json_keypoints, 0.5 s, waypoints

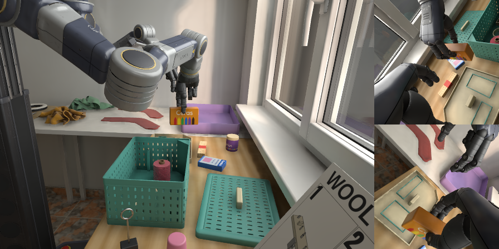R 454 9 204, 1 -5 -100, 2 100 -5, 25, tips 14 25 124, 24 65 126, 6 66 125, -9 40 59, -20 38 54. L 402 160 253, 0 -1 -100, -75 67 0, 77, tips 15 0 124, 24 -92 125, 7 -93 125, -10 -40 66, -21 -39 59. Base. Camera 341 -792 403, 15 94 -30, 99 -15 2
{"right": {"points": [453.0, 15.1, 323.4, 453.7, -13.7, 204.7, 454.4, 31.1, 202.4], "thumb": [14.5, 25.4, 124.3], "index": [23.8, 65.1, 125.7], "middle": [6.3, 65.5, 125.2], "ring": [-9.5, 40.0, 58.5], "little": [-20.4, 38.0, 54.2]}, "left": {"points": [402.2, 160.8, 372.5, 366.0, 192.5, 252.3, 438.4, 127.8, 252.7], "thumb": [15.1, -0.5, 124.2], "index": [24.2, -92.2, 125.1], "middle": [6.7, -93.0, 125.2], "ring": [-10.1, -39.8, 66.2], "little": [-21.1, -38.7, 59.3]}, "base": [0.0, 0.0, 0.000]}

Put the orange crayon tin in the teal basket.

{"right": {"points": [452.7, 12.4, 323.9, 453.4, -9.0, 204.9, 454.0, 21.3, 203.3], "thumb": [16.1, 42.7, 119.1], "index": [22.9, 54.9, 122.9], "middle": [5.4, 57.2, 122.3], "ring": [-9.7, 40.2, 58.0], "little": [-19.8, 37.9, 54.5]}, "left": {"points": [401.5, 158.2, 373.1, 365.5, 189.8, 253.0, 437.6, 125.4, 253.3], "thumb": [15.2, -1.2, 124.2], "index": [24.2, -92.3, 125.1], "middle": [6.6, -93.2, 125.2], "ring": [-10.3, -40.6, 65.4], "little": [-20.7, -38.6, 59.3]}, "base": [-39.1, -82.0, -0.095]}
